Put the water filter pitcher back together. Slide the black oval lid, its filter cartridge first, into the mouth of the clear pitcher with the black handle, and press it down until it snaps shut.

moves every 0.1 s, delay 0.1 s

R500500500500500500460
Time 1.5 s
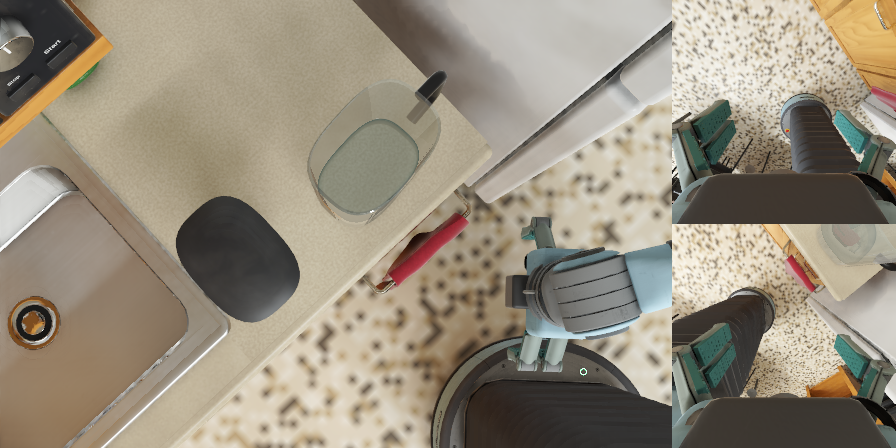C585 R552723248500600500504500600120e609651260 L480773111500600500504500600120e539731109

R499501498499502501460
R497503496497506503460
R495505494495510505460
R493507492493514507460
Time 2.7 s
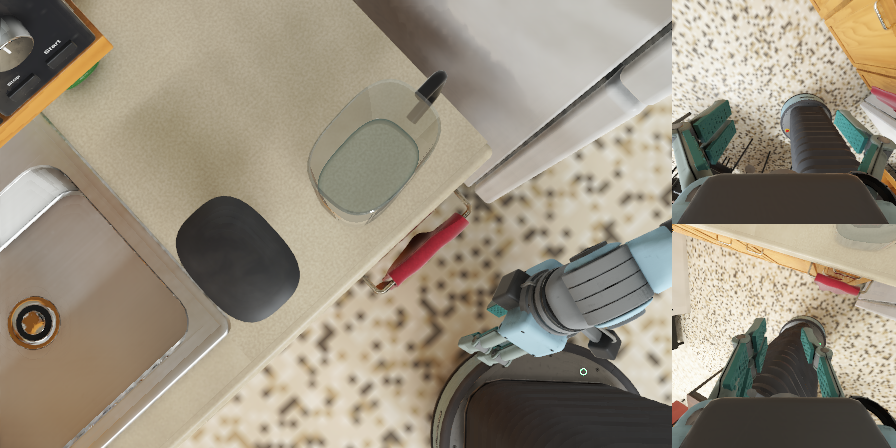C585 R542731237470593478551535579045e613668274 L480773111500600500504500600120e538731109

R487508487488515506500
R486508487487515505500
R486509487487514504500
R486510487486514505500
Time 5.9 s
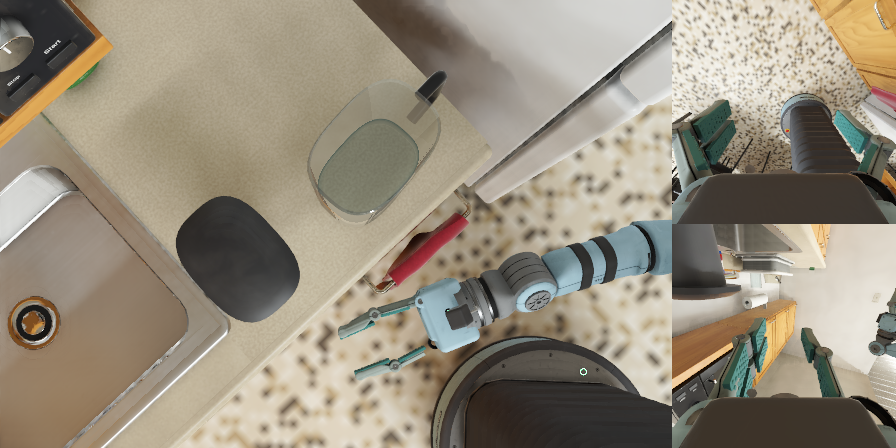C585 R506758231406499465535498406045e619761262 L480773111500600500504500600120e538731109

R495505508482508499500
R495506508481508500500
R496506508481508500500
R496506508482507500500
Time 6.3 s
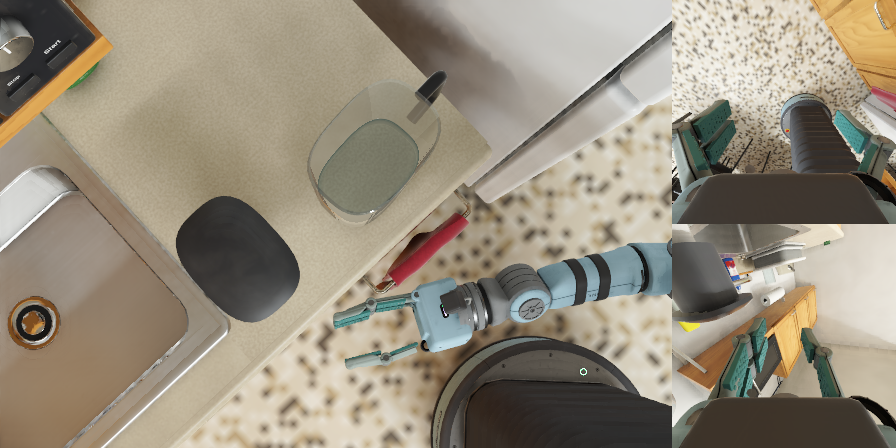C585 R503761235403491477524472407045e619767255 L480773111500600500504500600120e538731109

R496505508482507500500
R495505508482507500500
R496506508481507500500
R496506507481507500500
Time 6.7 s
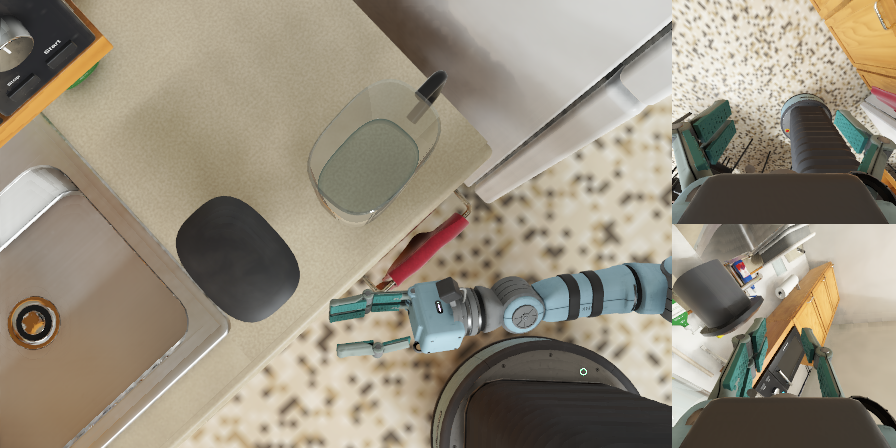C585 R501762238401487490516447416045e618772248 L480773111500600500504500600120e538731109

R496505507481507500500
R496505507481507500500
R496505507481507500500
R496505507481508500500
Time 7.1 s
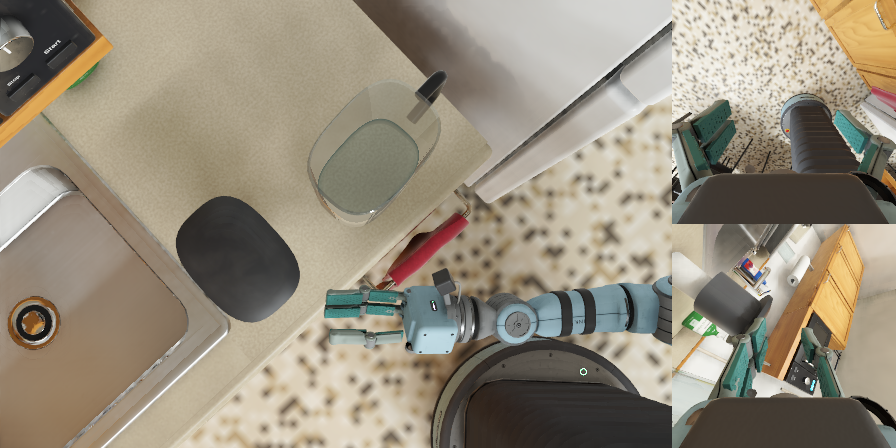C585 R499764241401485503509426433045e617775241 L480773111500600500504500600120e538731109

R496505507482507501500
R496505506484506501500
R497504505486505501500
R498503504489504500500
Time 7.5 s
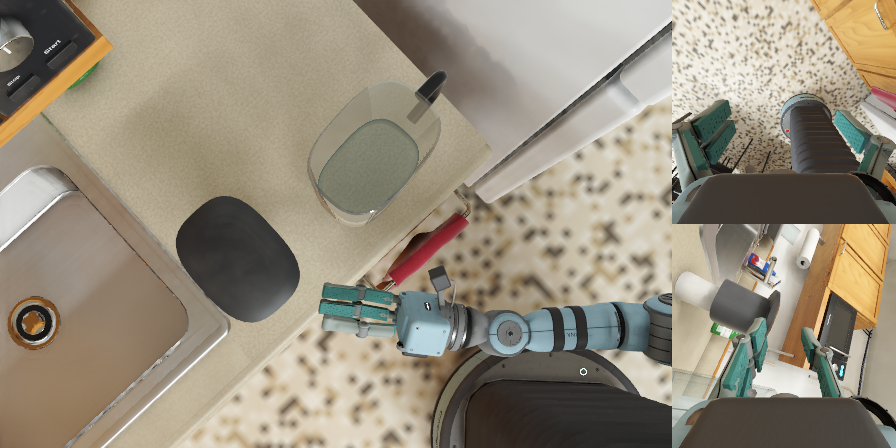C585 R498766243402486516505412452045e614777235 L480773111500600500504500600120e538731109

R499501502493503500500
hold
R500500500
hold
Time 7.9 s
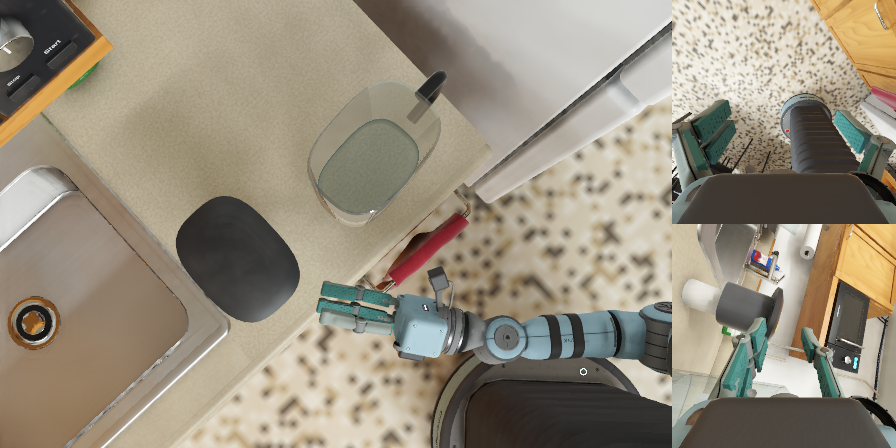C585 R497767244403487519504410457045e614778233 L480773111500600500504500600120e538731109

hold
R499500501497501500500
R497501503492503501500
R495502505487505501500
R494502505484506501500
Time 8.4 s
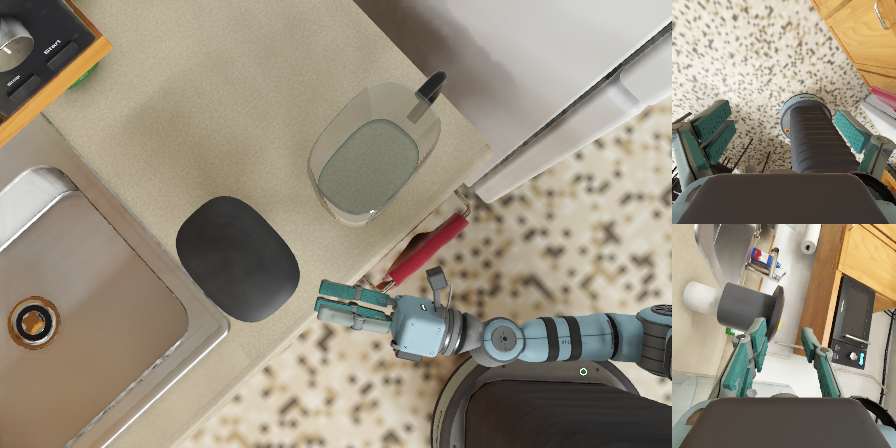C585 R496767245404488524504406467045e612779231 L480773111500600500504500600120e538731109

R494502506483506501500
R494502506483507501500
R489501508484506501500
R483501509487505501500
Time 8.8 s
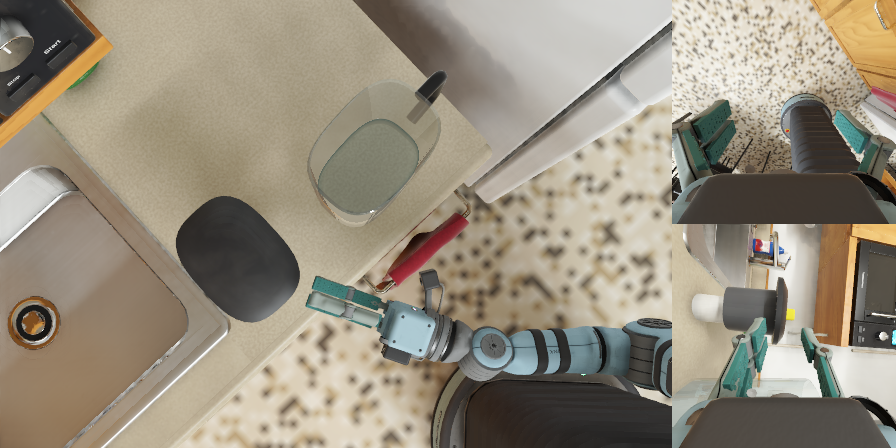C585 R493768248406493535504401490045e606779227 L480773111500600500504500600120e538731109

R479501510491504501500
R479501509
R484501507
hold
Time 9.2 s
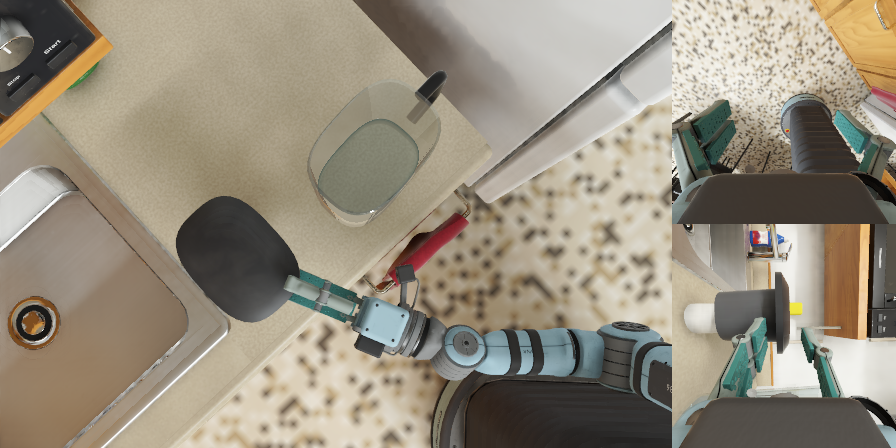C585 R484768252408495539505400498045e597778227 L480773111500600500504500600120e539731109

hold
hold
hold
R500500500500500500460
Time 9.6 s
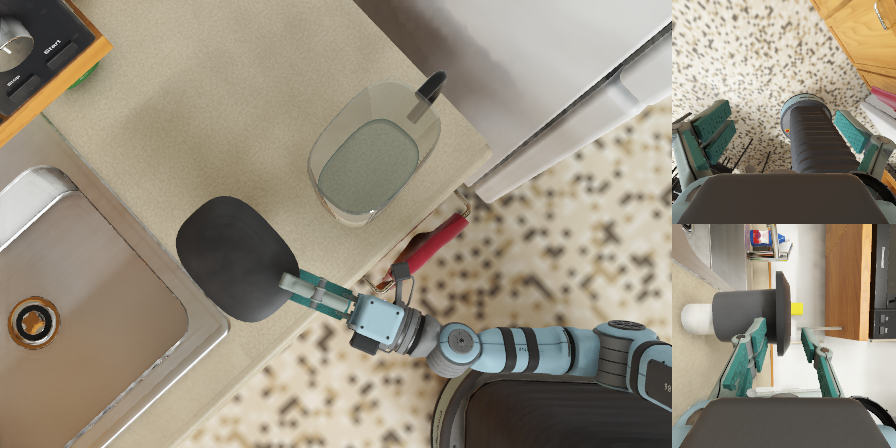C585 R484768252408495538505400498045e597778227 L480773111500600500504500600120e538731109

R500500500500500500460
R500500500500500500460
R500499500500500500469
hold
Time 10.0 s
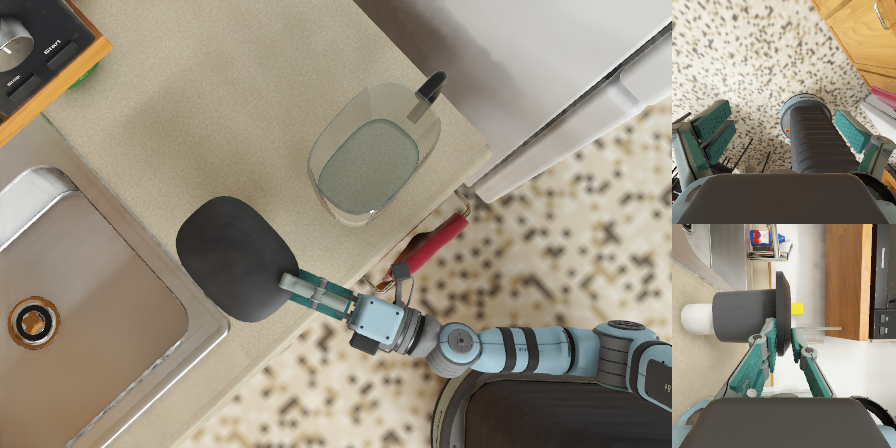C585 R484768252408495538504400498018e597778227 L480773111500600500504500600120e538731109

hold
R500498500
R499489500500504500500
R498478501501508501500
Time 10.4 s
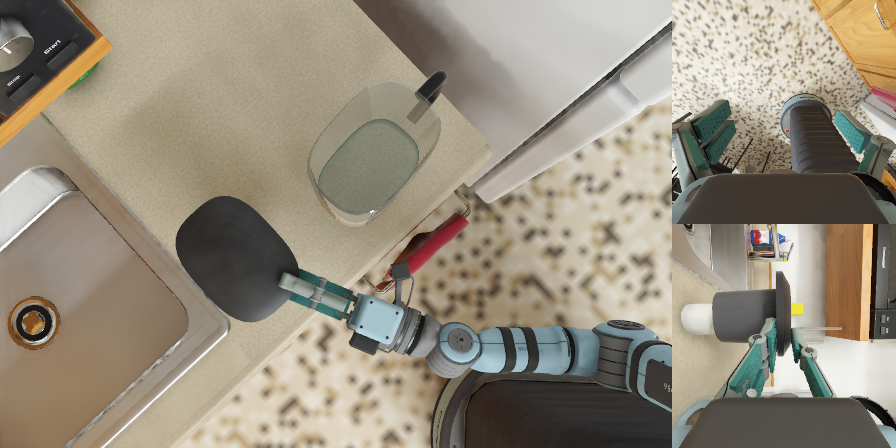C585 R484767252409496540504400498018e596778226 L480773111500600500504500600120e538731109

R497465502501512501500
R497454503500515501500
R498448504500516501500
R500445505501516502500
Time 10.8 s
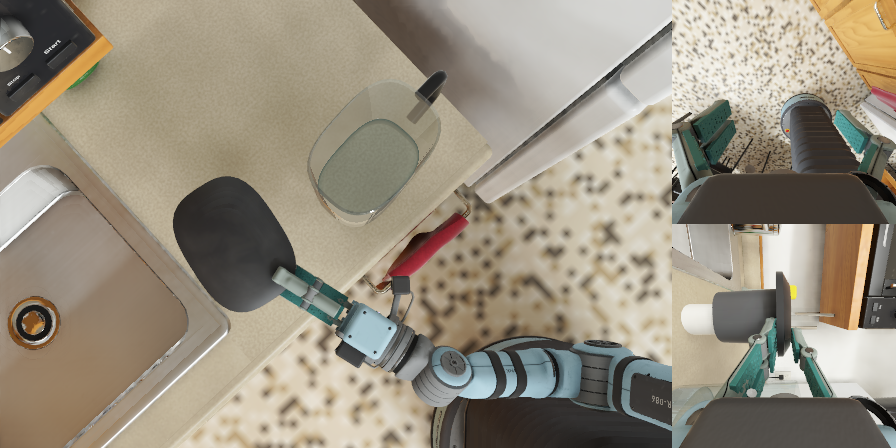C585 R483750254419497558502400498018e585775218 L480773111500600500504500600120e538731109

R501444506501516502500
R503444508500517502500
R506444509500517502500
R509446509501517502500
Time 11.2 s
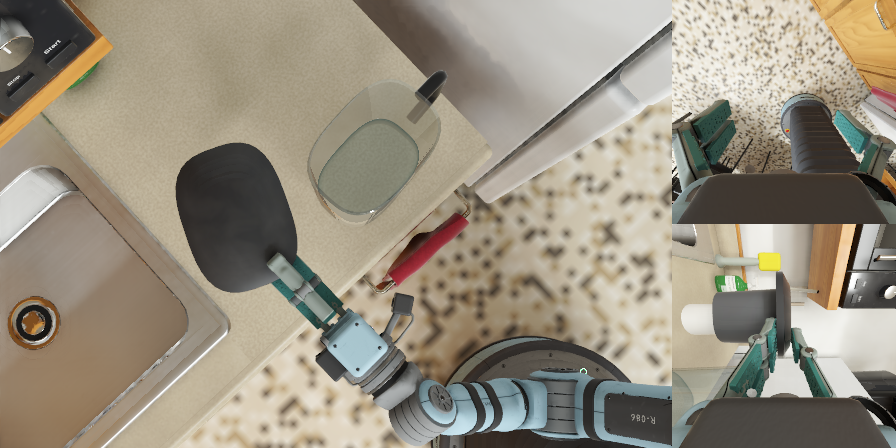C585 R484727257435497576502400497018e569767211 L480773111500600500504500600120e539731109

R513449510500517503500
R516454512500518503500
R520462514501518502500
R523469515501518501500
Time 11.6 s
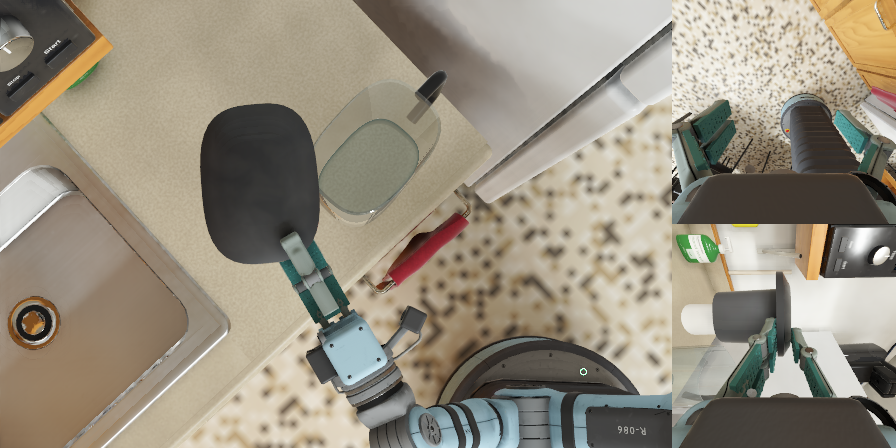C585 R490709262456496590503400497018e557755208 L480773111500600500504500600120e539731109

R524478515502518500500
R524485515502517499500
R521491513502515498500
R518495511501513498500
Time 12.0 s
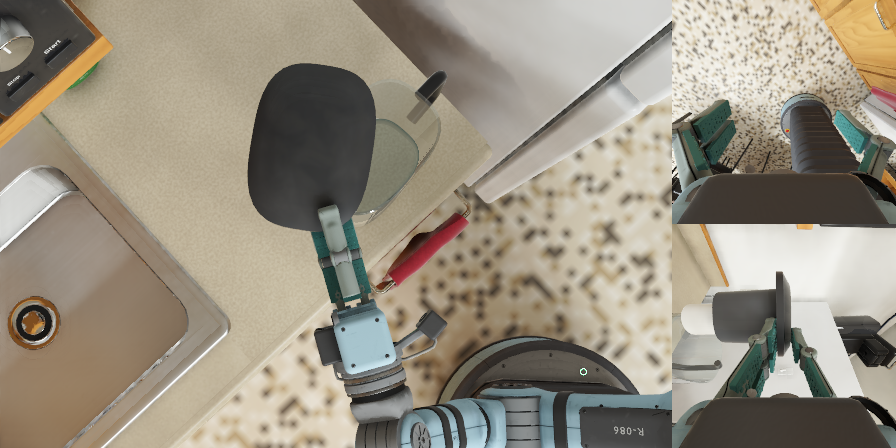C585 R500703268478495597500400495018e553750210 L480773111500600500504500600120e538731109

R514498509501511499500
R510499506501508499500
R506499503
hold
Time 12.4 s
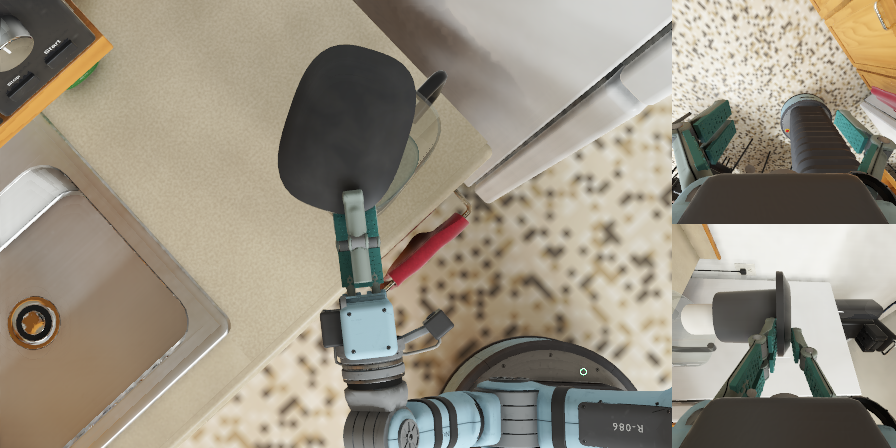C585 R504702270489495599498400495018e552749212 L480773111500600500504500600120e538731109

hold
R501499500501501501500
R503499502501505501500
R506500505501509501500
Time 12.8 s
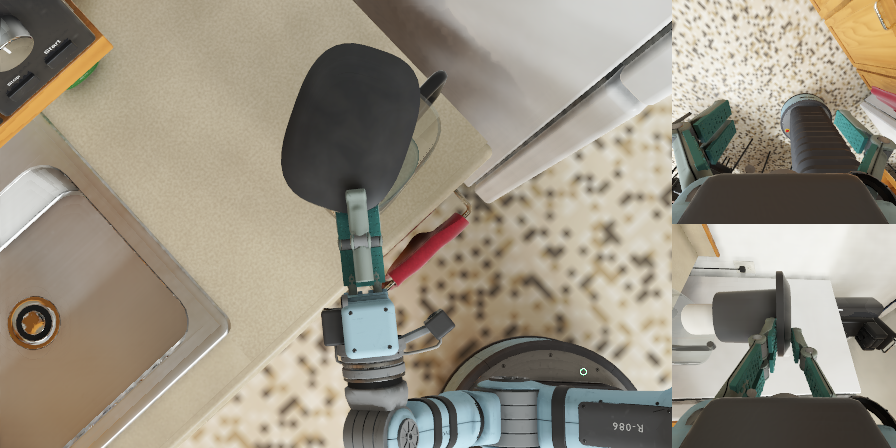C585 R504702271492494600499400494018e551748212 L480773111500600500504500600120e538731109

R508505508501513500500
R508511510501516501500
R505523509500516501500
R500534506499513502500
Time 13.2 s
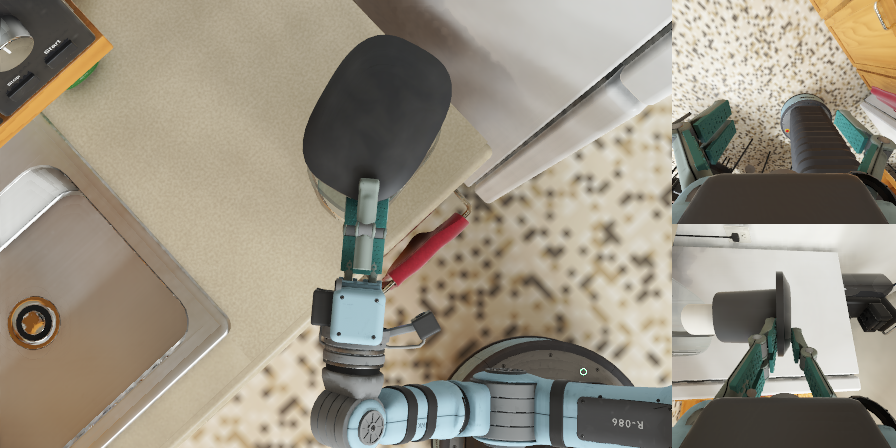C585 R507708274515493599498400494018e549745215 L480773111500600500504500600120e539731109

R497542503499510502500
R496543501499508501500
R496541500497505500500
R495539500496503501500
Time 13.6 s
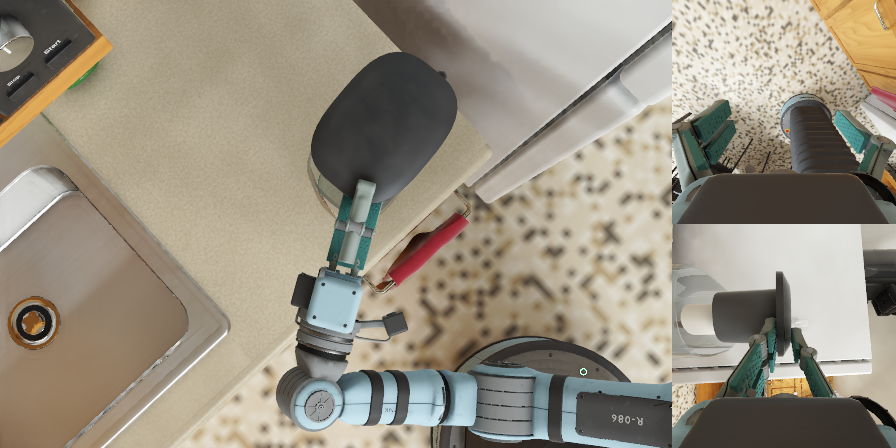C585 R506725275528494596499400494018e548743217 L480773111500600500504500600120e539731109

R496535500494502502500
R497529500493501502500
R497521499493501502500
R498514499494501501500
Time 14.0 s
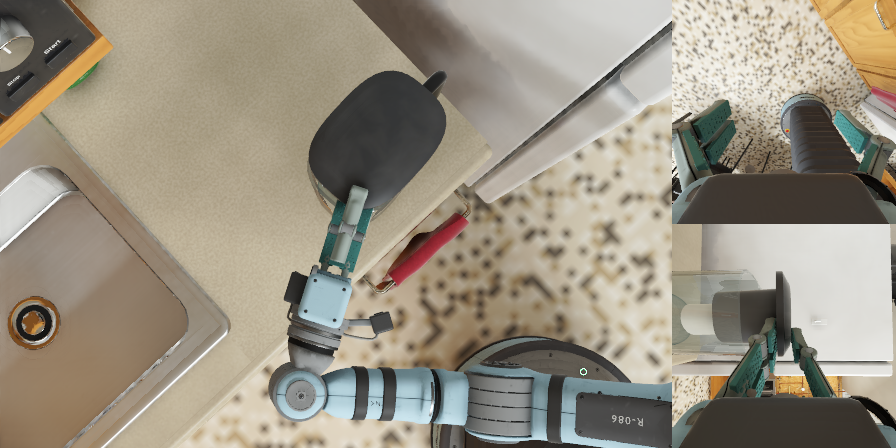C585 R504738275531503595502400502018e547740217 L480773111500600500504500600120e538731109

R499507500
hold
hold
hold
hold
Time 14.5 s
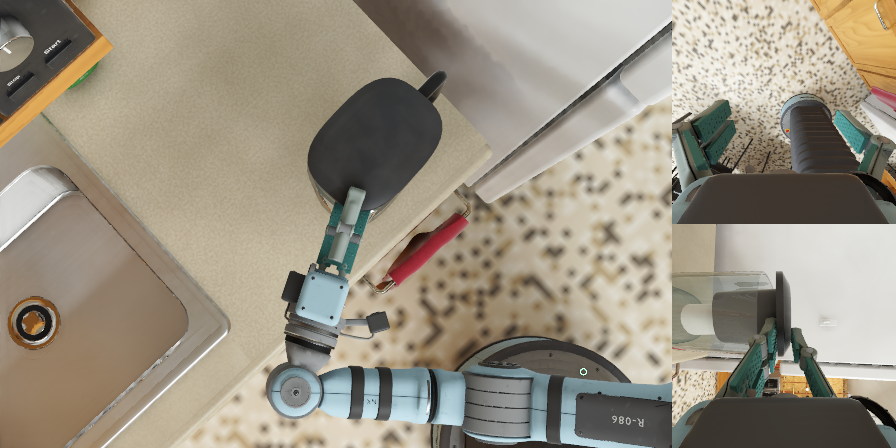C585 R504740275531507595502400506018e546739217 L480773111500600500504500600120e538731109

R500499499500500500515
hold
hold
hold
R501500500499500500500
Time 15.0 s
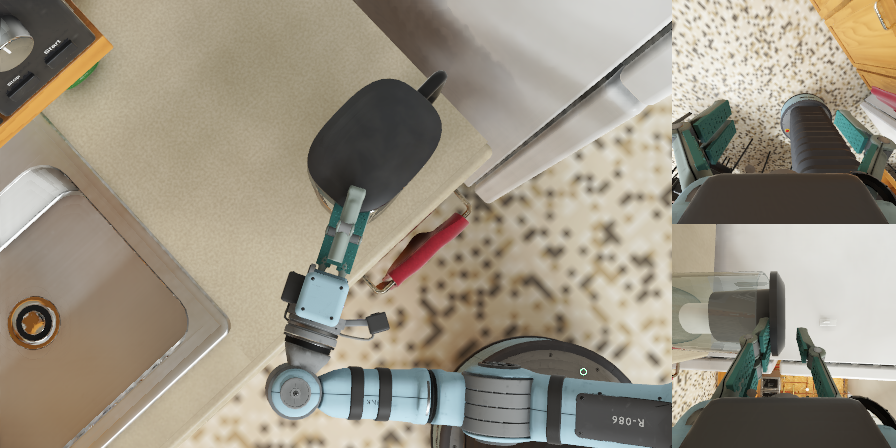C585 R504740275531507595502400506033e546738217 L480773111500600500504500600120e538731109

R501498500493500502500
R501496500485500505500
R501496500481500506500
R500498500481500506500
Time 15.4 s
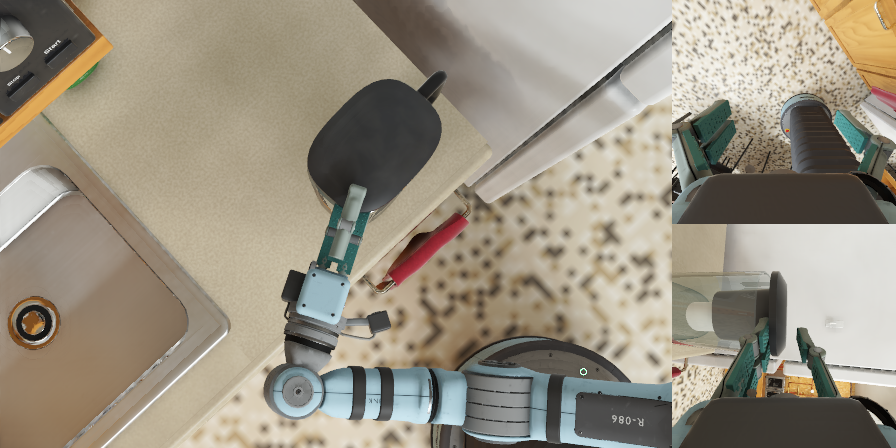C585 R504739275530522593507402520033e546737218 L480773111500600500504500600120e538731109

R500499500481500506500
R500499500482500505500
R500497499486500504500
R500497498491501503500
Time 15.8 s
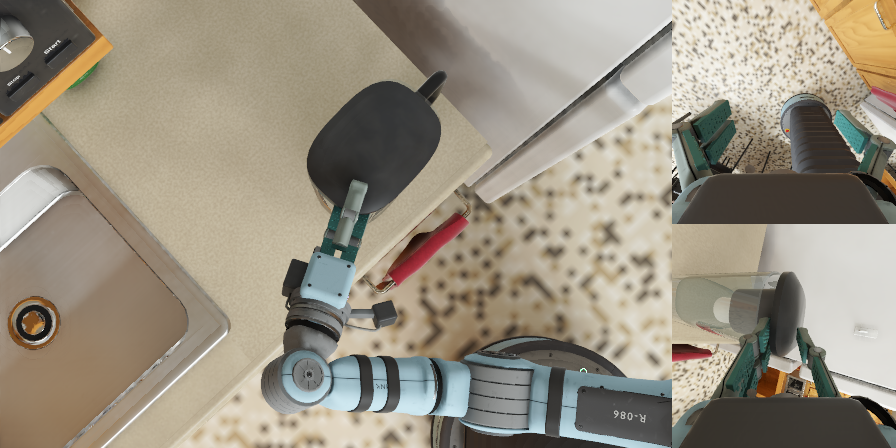C585 R504739275527547584514412545033e544733221 L480773111500600500504500600120e538731109

R499497496
R499497495
R499497494500500500500
R499498495
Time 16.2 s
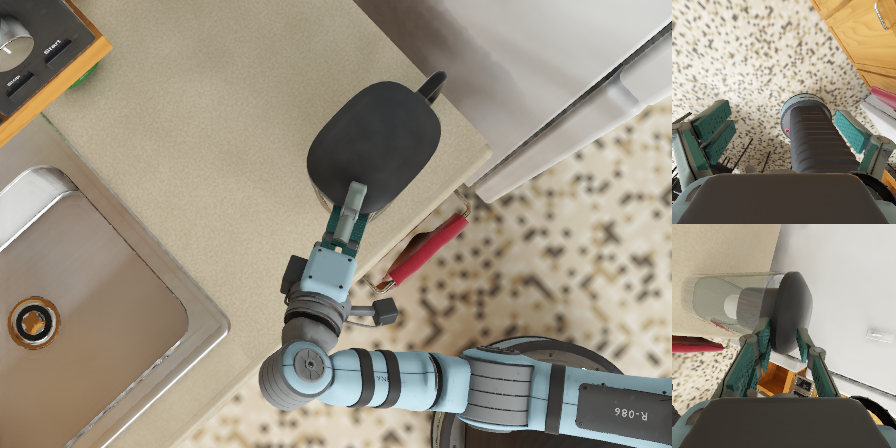C585 R503738274526553581516415550033e543731221 L480773111500600500504500600120e538731109

R499501496
R500503497
R500503496501500500500
R499501495502500499500
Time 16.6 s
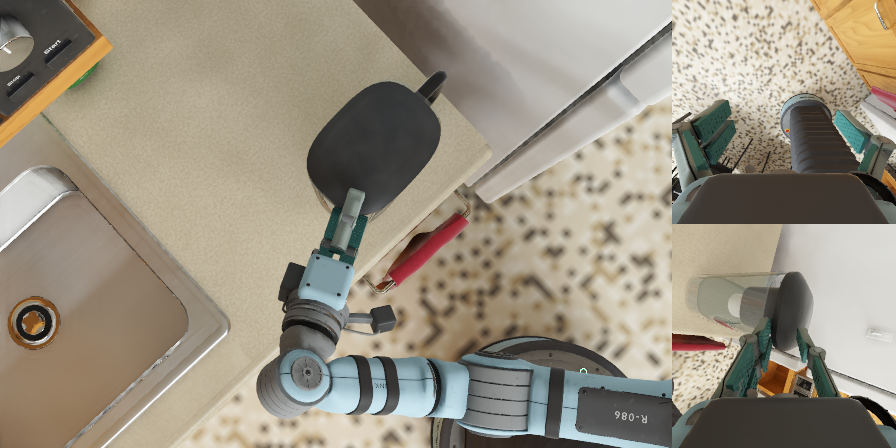C585 R503739272526553581516415550033e543731220 L480773111500600500504500600120e538731109

R497502492504500499500
R497503490505500499500
R498502492504499499500
hold
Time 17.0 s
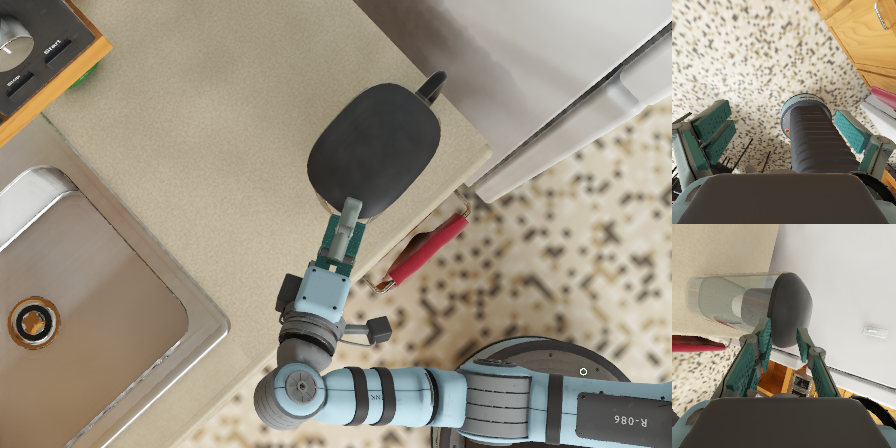C585 R502740269527547584515412545033e543731217 L480773111500600500504500600120e538731109

hold
hold
hold
hold
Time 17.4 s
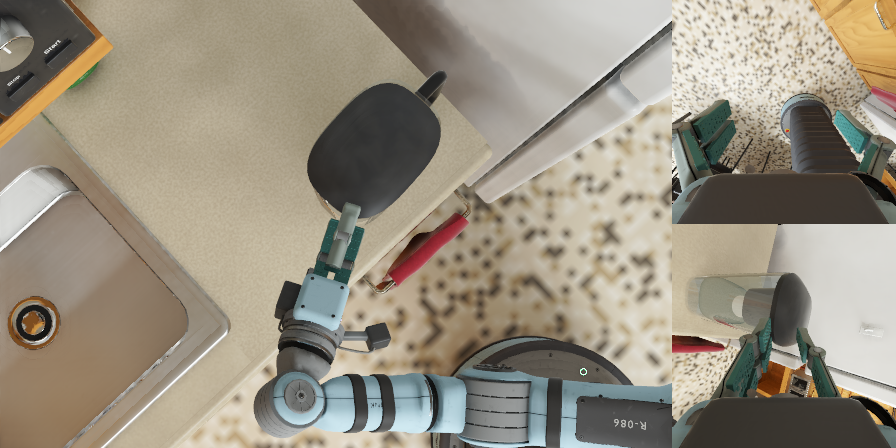C585 R502740269527547584514412545033e543732217 L480773111500600500504500600120e538731109

R501500501500501500500
hold
hold
hold
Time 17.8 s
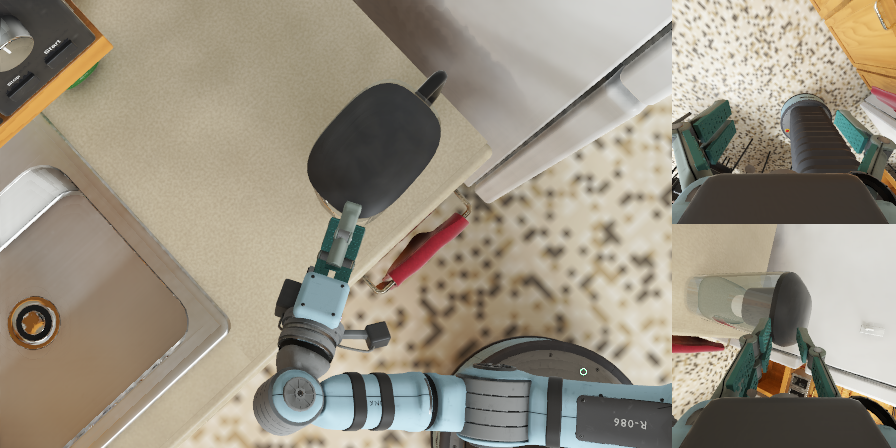C585 R502740269528547584515412544033e543731217 L480773111500600500504500600120e538731109

R504501500500495500500
R508501500500489500500
R511502500500486500500
R512502500500485499500
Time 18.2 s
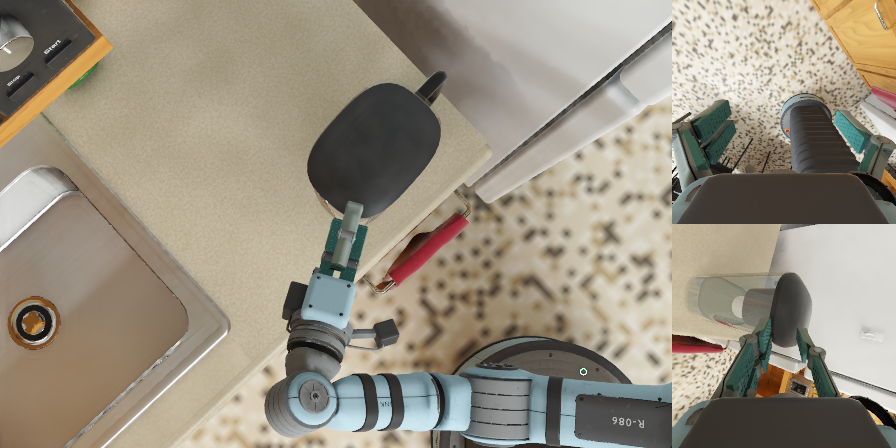C585 R504740269518547586510412546033e548742216 L480773111500600500504500600120e538731109

R511501501501488499500
R509501501501491499500
R504501503
R501500505
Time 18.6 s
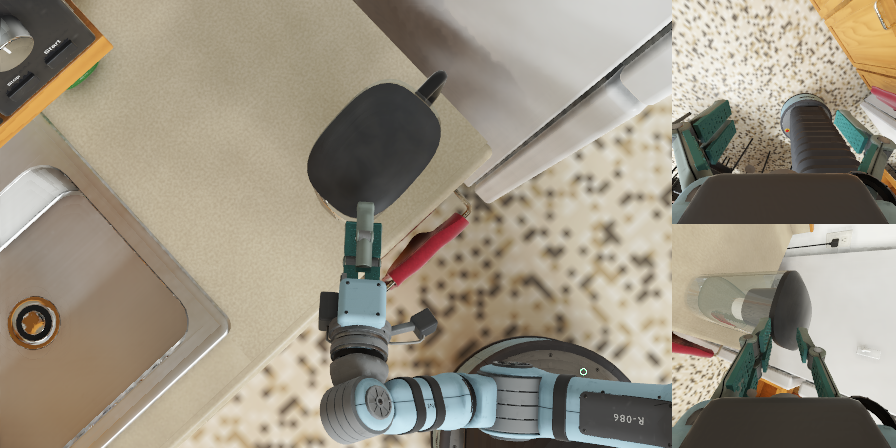C585 R508741269503547588502412547033e553751216 L480773111500600500504500600120e538731109

R500500505
R500500504500500500500
R501500503
hold
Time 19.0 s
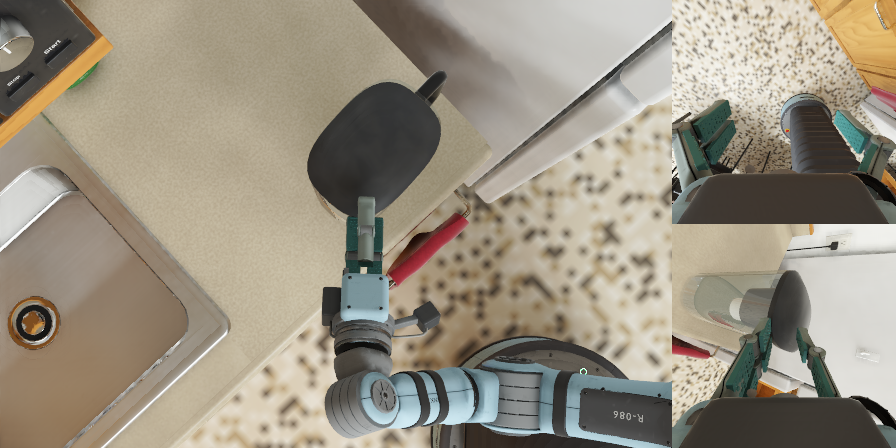C585 R507741271503547588502412547033e553750218 L480773111500600500504500600120e538731109

R501500499
R500500497
R500499494
R500497492
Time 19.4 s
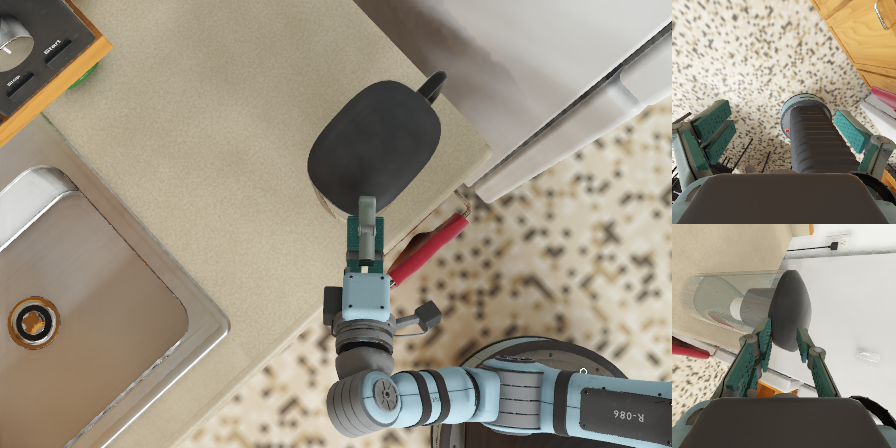C585 R508741270503547588502412547033e553751217 L480773111500600500504500600120e538731109

R501497493
hold
hold
hold
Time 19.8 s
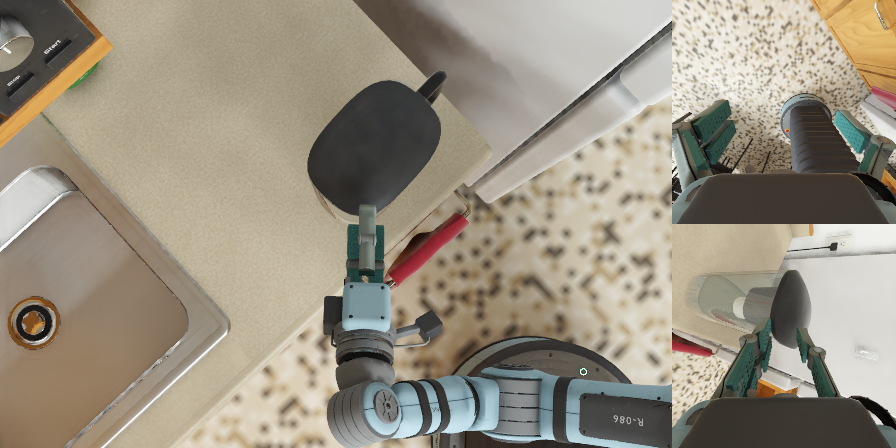C585 R508740268503547588502412547033e553750215 L480773111500600500504500600120e538731109

R500501505
R499501509
R499501509
R499500507
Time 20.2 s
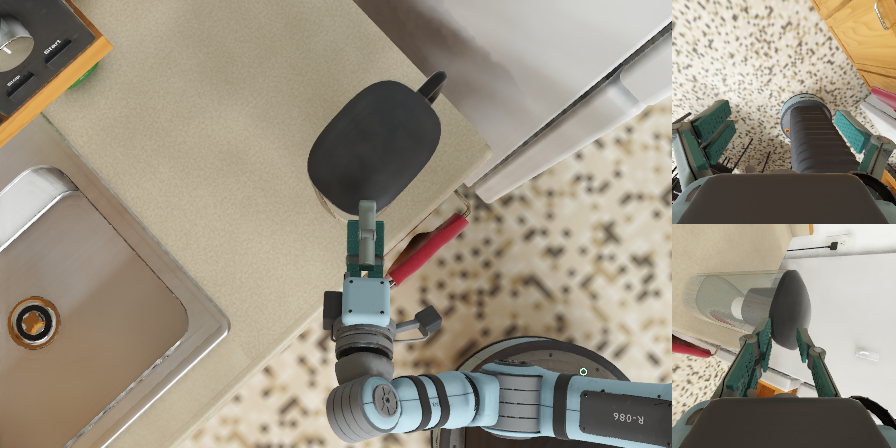C585 R507740270503547588502412547033e553750218 L480773111500600500504500600120e538731109

R500500504
hold
R501498498
R501496496
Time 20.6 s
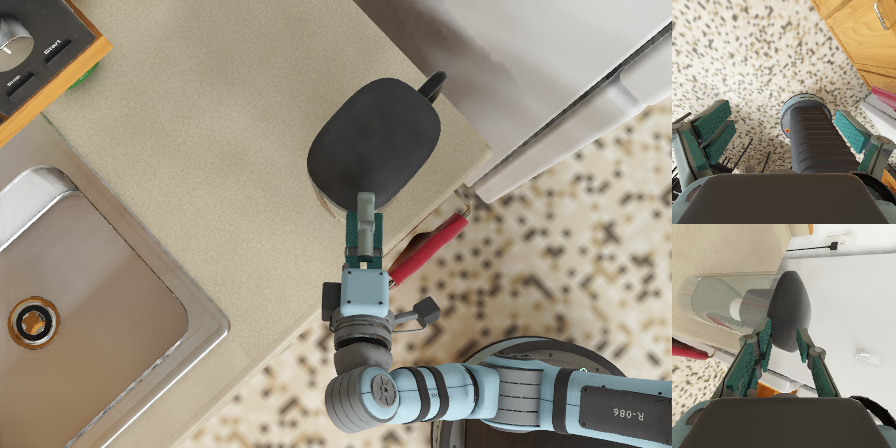C585 R507740272503547588502412547033e553750218 L480773111500600500504500600120e538731109

R501490494
R501485493
R500488495
hold
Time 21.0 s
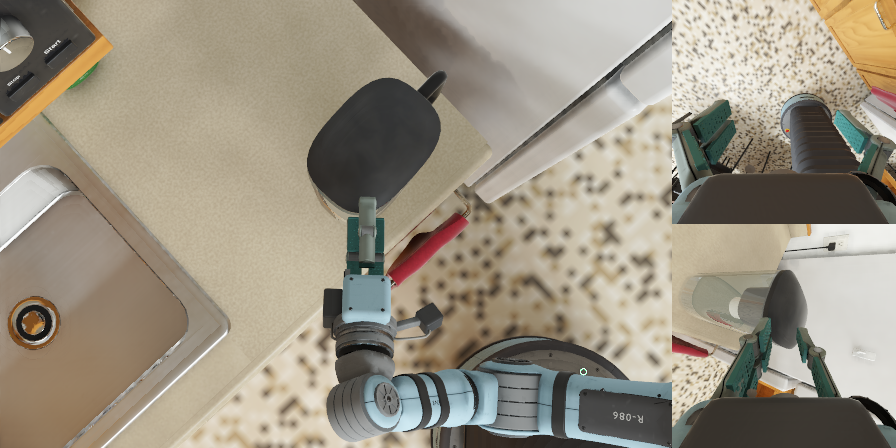C585 R508736269503547588502412547033e551748216 L480773111500600500504500600120e538731109

hold
hold
R502499513500504500467
R503498526499509500500
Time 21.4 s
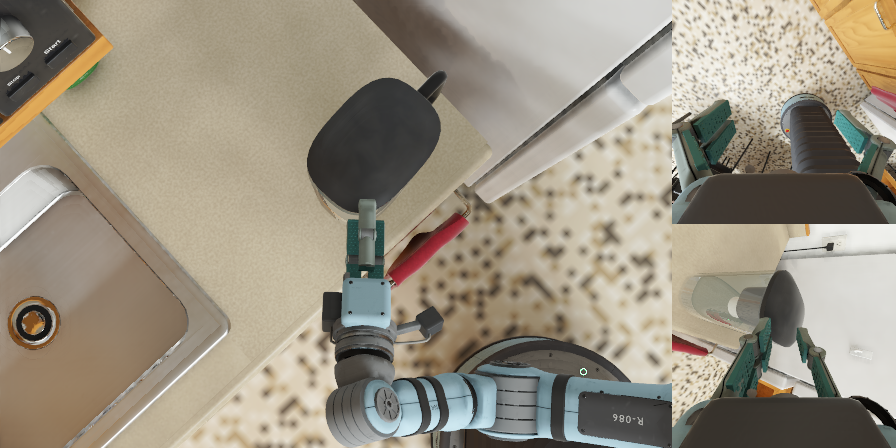C585 R507736269504547588502412547033e551747218 L480773111500600500504500600120e538731109

R503497537499512500500
R503497541498513501500
R503499539498512501500
R503502532499509501500
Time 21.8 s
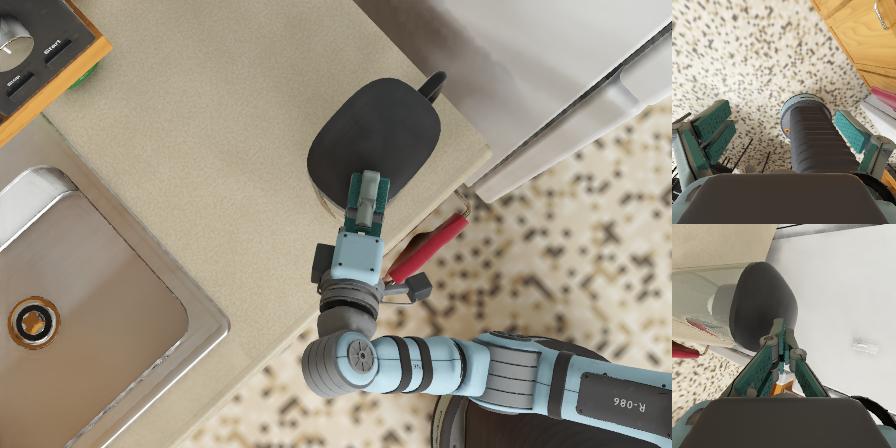C585 R509735285520549585511413547000e548738230 L480773111500600500504500600120e539731109

R503506522499506501500
R502510511
R500510504500500501500
R500508502
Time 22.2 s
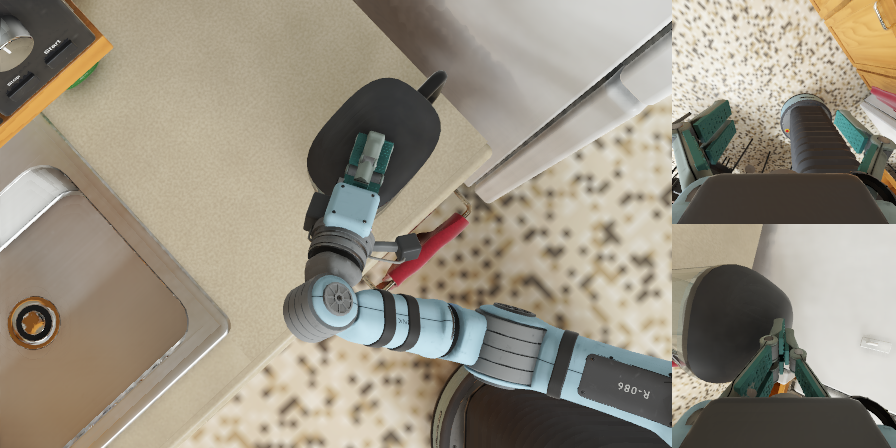C585 R510738293526550583515413547000e548735234 L480773111500600500504500600120e538731109

R500507502
R500506502
R499507502
R499508502
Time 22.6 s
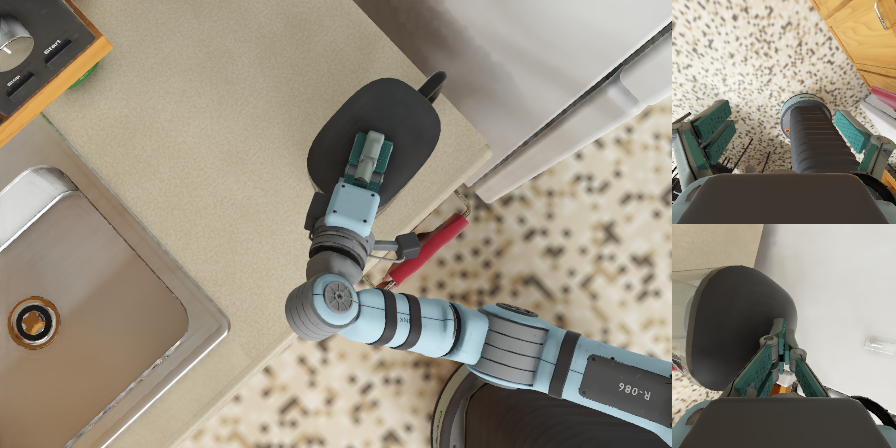C585 R510739293526549583515413546000e548736234 L481773111500600500504500600120e538731109

hold
hold
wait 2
R500504501
R500499500
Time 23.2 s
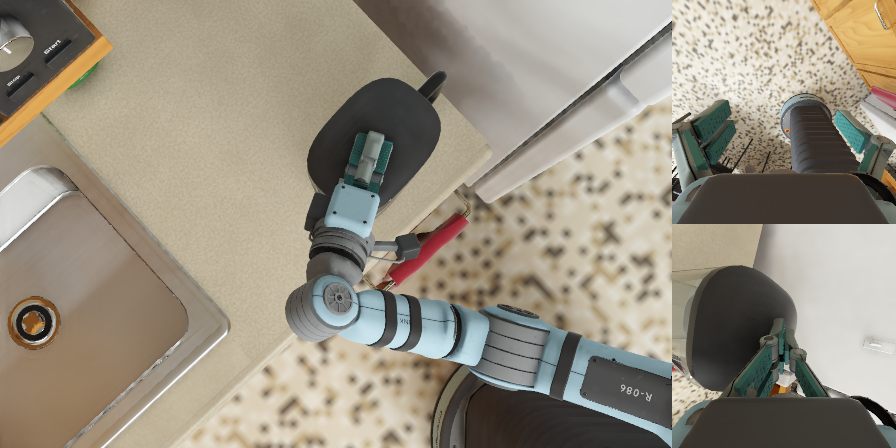C585 R510739293526548584515412546000e548736234 L481773111500600500504500600120e538731109

R500492499
R499485497
R499480493
R499480490
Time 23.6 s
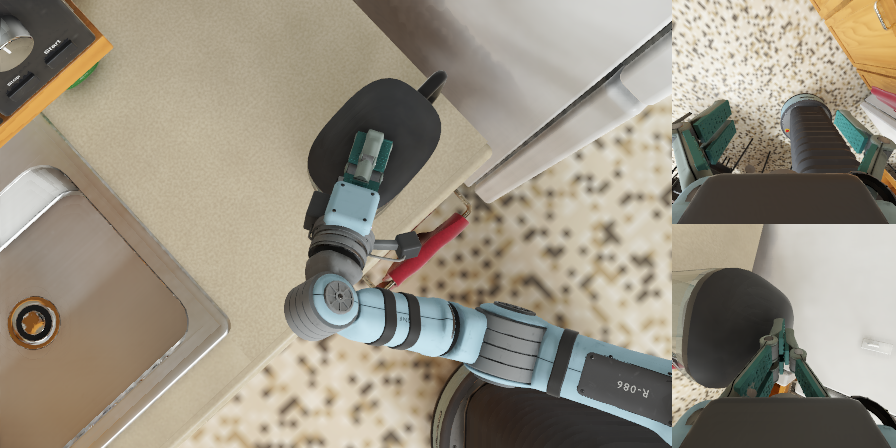C585 R509735293526550583515413547000e547733233 L480773112500600500504500600120e538731109

R499487492
R499495497
hold
hold
